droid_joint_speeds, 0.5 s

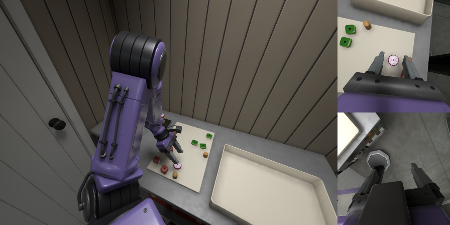R joints 170 74 46 105 42 164 135, 373 -404 356, 0 0 -100, 0 -100 0, 94. L joints 156 10 -42 132 77 -62 42, 351 353 89, 30 -50 -81, -87 -50 -1, 52. Torso joints 748. Base. Head 55 36. Camera 100 70 619, 47 66 -59, 82 -58 0

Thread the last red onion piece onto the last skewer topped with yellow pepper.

[0.01, 0.01, -0.01, 0.00, -0.01, 0.00, -0.01, 0.00, -0.06, 0.07, 0.04, -0.01, 0.03, 0.08, -0.10, 0.45, 0.000, 0.000, 0.000, 0.000, 0.00, 0.00]
